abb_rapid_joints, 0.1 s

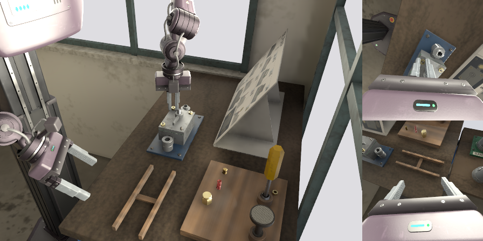R joints 45 71 -111 132 14 -34 -128, 328 -110 937, 52 44 -73, 64 -77 0, 98. L joints 64 77 -104 124 -59 -25 80, 281 294 899, -1 0 -100, 78 63 -1, 12. Torso joints 859. Base. Camera 788 -380 1463, -46 66 -60, 82 58 0
T_ROB_R: MoveAbsJ [45.3,71.1,-110.7,132.3,14.4,-33.9,-128.2], vmax, fine, tool0;
T_ROB_R: g_MoveTo 98.3;
T_ROB_L: MoveAbsJ [64.2,76.7,-103.9,124.1,-59.1,-25.5,79.6], vmax, fine, tool0;
T_ROB_L: g_MoveTo 12.0;
Set_torso [858.8];
Set_base [0.0,0.0,0.0];

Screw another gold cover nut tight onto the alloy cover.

T_ROB_L: MoveAbsJ [65.0,76.3,-104.8,123.9,-59.2,-25.5,52.0], vmax, fine, tool0;
T_ROB_L: g_MoveTo 2.4;
